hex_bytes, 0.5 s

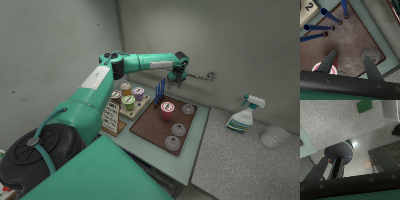R 515 242 49, 0 100 0, 77 0 -64, 110. L 163 490 669, -3 99 12, 98 1 21, 66. Base. Head 40 42. Camera 691, 0 67 74, 100 0 0

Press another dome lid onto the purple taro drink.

8008058018008008000005F2B55A90751863C63656800800800800800
